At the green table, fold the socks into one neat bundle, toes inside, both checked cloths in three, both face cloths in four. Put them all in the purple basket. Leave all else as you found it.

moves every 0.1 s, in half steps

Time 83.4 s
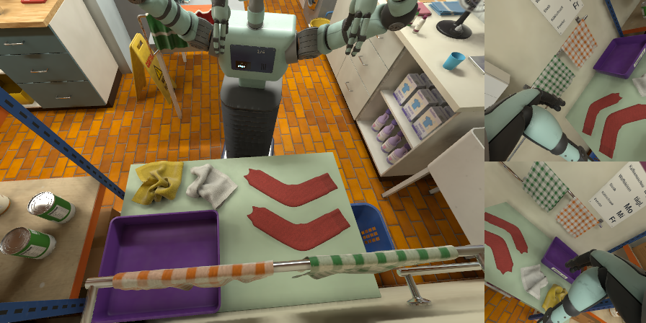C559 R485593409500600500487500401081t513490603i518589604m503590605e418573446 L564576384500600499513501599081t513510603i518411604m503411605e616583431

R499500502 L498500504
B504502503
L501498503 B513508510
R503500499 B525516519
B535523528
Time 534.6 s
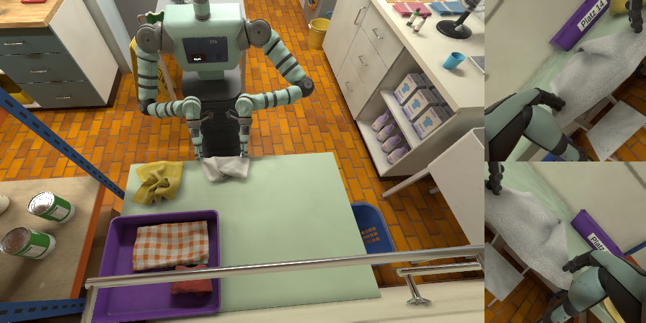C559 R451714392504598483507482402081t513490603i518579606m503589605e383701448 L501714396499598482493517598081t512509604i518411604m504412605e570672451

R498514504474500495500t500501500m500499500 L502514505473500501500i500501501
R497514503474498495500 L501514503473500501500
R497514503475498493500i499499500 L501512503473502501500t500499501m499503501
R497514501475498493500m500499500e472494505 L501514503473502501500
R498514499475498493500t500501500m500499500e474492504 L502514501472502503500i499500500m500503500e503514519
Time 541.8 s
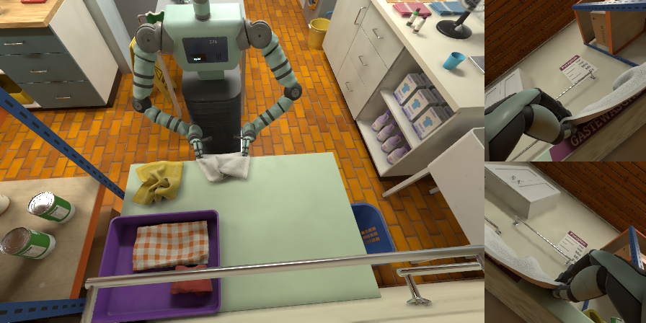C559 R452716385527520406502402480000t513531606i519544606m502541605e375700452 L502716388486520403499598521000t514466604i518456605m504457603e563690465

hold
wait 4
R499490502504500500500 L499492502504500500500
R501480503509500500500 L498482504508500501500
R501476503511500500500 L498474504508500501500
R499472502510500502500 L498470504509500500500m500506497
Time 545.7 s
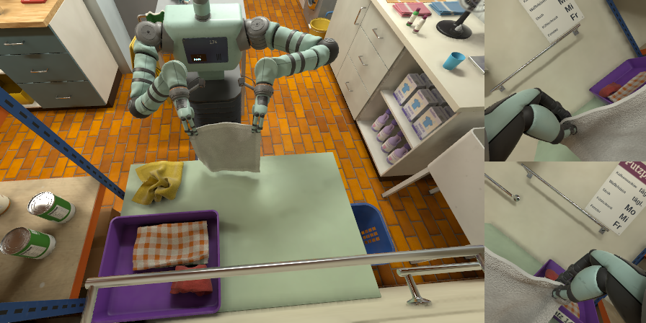C559 R458647367523589462507459409000t512531606i519543606m502541606e393669416 L509648371482589459494541591000t513466604i517456605m503458603e580627449

L499498502
hold
hold
hold
hold
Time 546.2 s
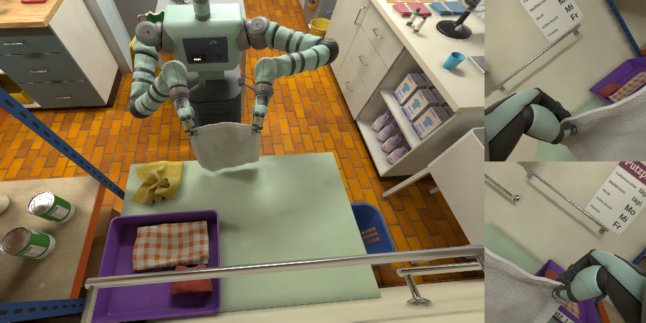C559 R458647367523589462507459409000t512531606i519543606m502541606e393669416 L509647371482589459494541591000t513466604i517456605m503458603e580627449

hold
hold
hold
hold
hold
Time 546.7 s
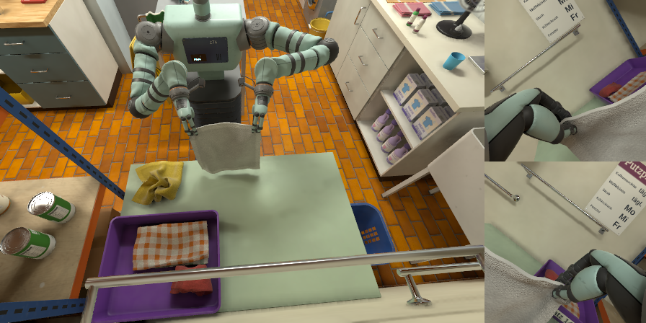C559 R458648367523589462507459409000t512531606i519543606m502541606e393669416 L509647371482589459494541591000t513466604i517456605m503458603e580627449

hold
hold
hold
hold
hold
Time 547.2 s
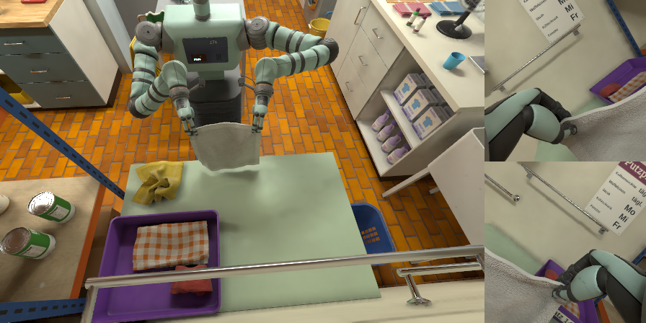C559 R458648367523589462507459409000t512531606i519543606m502541606e393669416 L509647371482589459494541591000t513466604i517456605m503458603e580627449

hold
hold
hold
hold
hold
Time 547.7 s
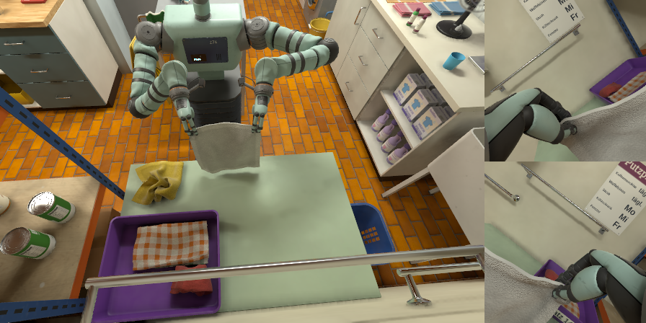C559 R458648367523589462507459409000t512531606i519543606m502541606e393669416 L509647371482589459494541591000t513466604i517456605m503458603e580627449

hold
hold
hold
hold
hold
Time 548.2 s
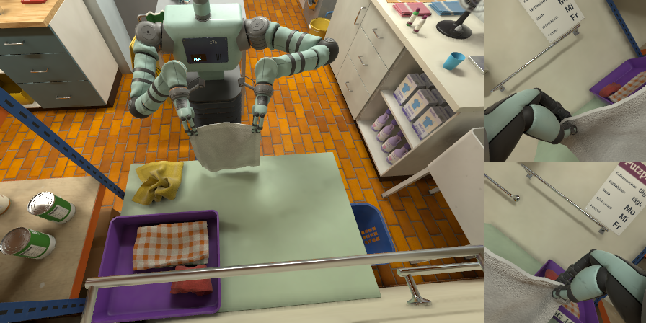C559 R458648367523589462507459409000t512531606i519543606m502541606e393669416 L509647371482589459494541591000t513466604i517456605m503458603e580627449

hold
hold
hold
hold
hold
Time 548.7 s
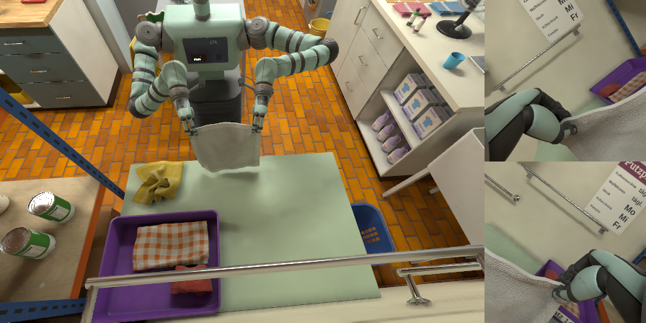C559 R458648367523589462507459409000t512531606i519543606m502541606e393669416 L509647371482589459494541591000t513466604i517456605m503458603e580627449

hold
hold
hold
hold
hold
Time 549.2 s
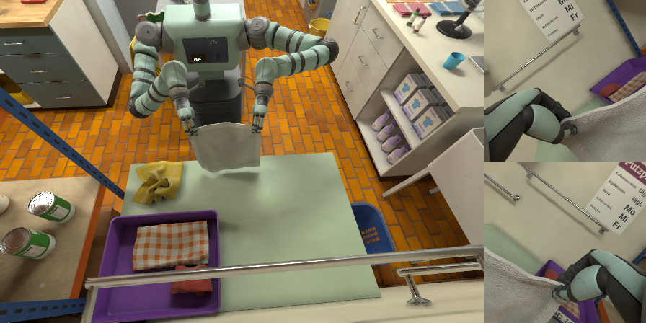C559 R458648367523589462507459409000t512531606i519543606m502541606e393669416 L509647371482589459494541591000t513466604i517456605m503458603e580627449

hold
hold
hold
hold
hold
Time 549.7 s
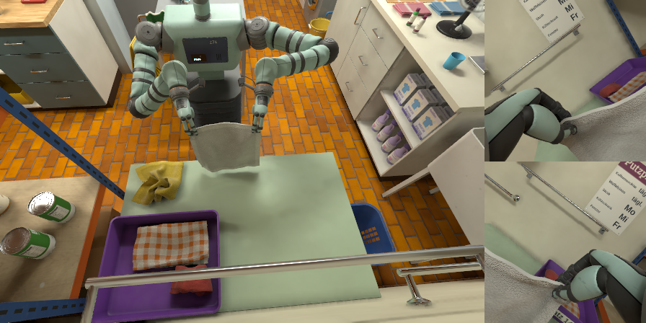C559 R458648367523589462507459409000t512531606i519543606m502541606e393669416 L509647371482589459494541591000t513466604i517456605m503458603e580627449

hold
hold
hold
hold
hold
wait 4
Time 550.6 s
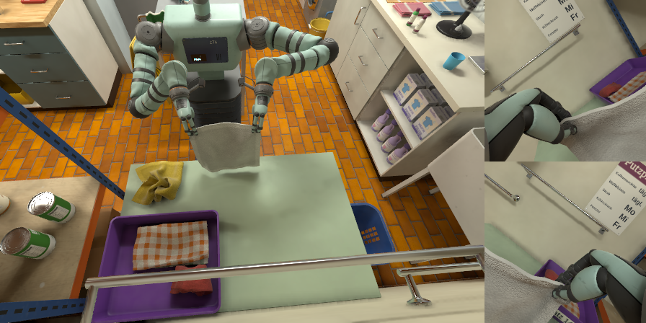C559 R458648367523589462507459409000t512531606i519543606m502541606e393669416 L509647371482589459494541591000t513466604i517456605m503458603e580627449

R498510510504500502500 L500510511505500498500
R497522516507500503500 L498522519510498498500
R497526516509502504500 L497526516510498498500
R499524513510502502500 L497524512510500498500
R501522507510500502500 L499524508510500498500
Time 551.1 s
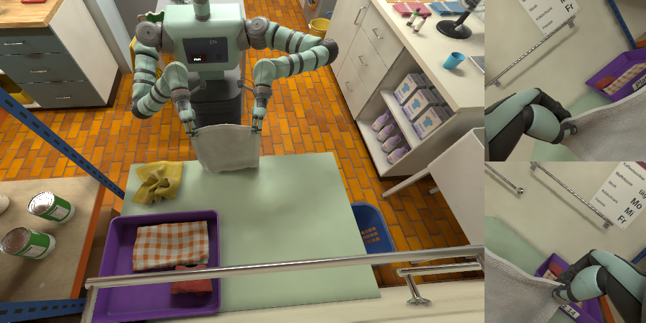C559 R458653370521592467507465407000t512531606i519543606m502541606e394672418 L509653374484592465493534594000t513466604i517456605m503458603e579627449

R499522502509500504500 L499524502510498498500
R500522496509502504500 L500522496509498500500
R500522489508500501500 L500520489509500500500
R501520483508500501500 L501520483509500500500
R501518474510500502500 L501518474507500499500
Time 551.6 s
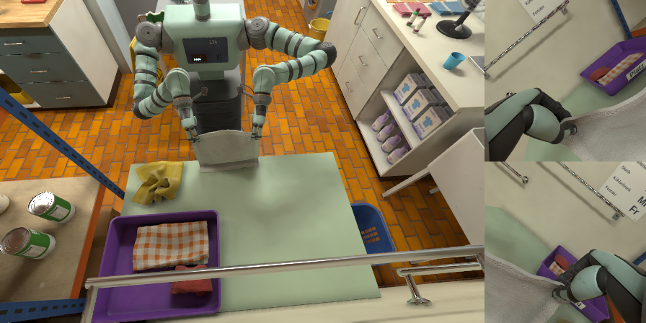C559 R458659368518595475507474404000t512531606i519543606m502541606e395673418 L509660372485595473493526596000t513466604i517456605m503458603e578629446

R500518470510500502500 L500518470507500499500
R500518470508500501500 L502518470509500500500
R502516470506500501500 L502516470507500499500i499518491
R502516470505500502500 L500516470507498499500
R501516468505500502500 L501516468507498499500
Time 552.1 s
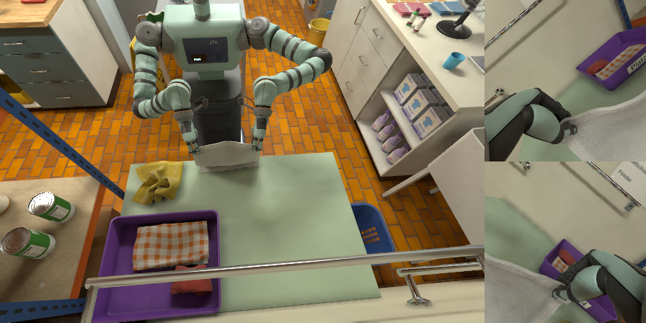C559 R459665359516597483508482402000t512531606i519543606m502541606e396670417 L510665363486597481493518598000t513466604i517457605m503458603e573632440

R501516463506500501500 L503514464506500501500
R503514464506500501500 L503514464506500501500
R503514464506500501500 L503514464505500498500
R503516464506500501500 L501514463504500500500
R502516466506500501500 L501516463504500500500
